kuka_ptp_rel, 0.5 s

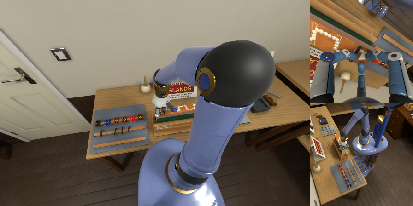R joints 7 6 15 131 -2 43 -80, 372 41 1009, -1 0 -100, 1 100 0, 20, tips 0 -18 131, 16 9 133, -15 9 132. Torso joints 582. Base. Head -10 54. Camera 12 138 1597, 58 -10 -81, -18 -98 0

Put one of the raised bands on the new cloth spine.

PTP_REL {A1 -2.30, A2 -2.62, A3 1.91, A4 -3.28, A5 1.46, A6 5.66, A7 4.62}
GRIP(21.3)
SET_thumb({thumb_x 0.0, thumb_y 0.0, thumb_z -0.2})
